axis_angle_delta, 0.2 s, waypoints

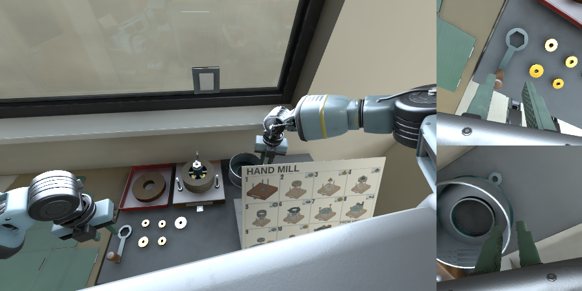R 496 -297 899, -1 -1 -100, -37 -93 1, 20. L 330 254 930, -1 0 -100, 14 -99 0, 36. Base. Head -12 45. Camera 104 -17 1436, 69 -15 -71, -21 -98 0

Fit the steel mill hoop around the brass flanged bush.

right position: 0.2 0.0 -2.5
left position: 0.0 0.0 0.0
base: -0.1 0.0 0.0
head: 0.1 0.0
